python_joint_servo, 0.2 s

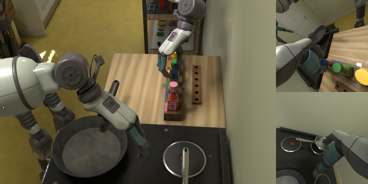R joints 100 49 -84 94 -116 71 -132, 804 -244 325, 0 0 -100, 100 0 0, 119, tips 21 -14 152, 30 130 154, 6 130 155. L joints 108 49 -112 86 135 -58 -94, 713 213 194, 22 -7 -97, 33 94 0, 37, tips 21 -29 153, 34 -86 155, 9 -87 154. Torso joints 556. Base. Camera 1191 -673 1084, -42 56 -71, 83 55 -5
right.servo_j([1.751, 0.861, -1.461, 1.646, -2.025, 1.234, -2.301])
right.gripper.move(0.119)
right.move_thumb(0.021, -0.014, 0.152)
right.move_index(0.030, 0.130, 0.154)
right.move_middle(0.006, 0.130, 0.155)
left.servo_j([1.888, 0.851, -1.948, 1.502, 2.358, -1.011, -1.644])
left.gripper.move(0.037)
left.move_thumb(0.021, -0.029, 0.153)
left.move_index(0.034, -0.086, 0.155)
left.move_middle(0.009, -0.087, 0.154)
torso.move(0.556)
base.move(0.000, 0.000, 0.000)

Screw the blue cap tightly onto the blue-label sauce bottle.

left.servo_j([1.977, 0.896, -2.056, 1.637, 2.229, -0.740, -1.205])
left.move_index(0.034, -0.087, 0.155)
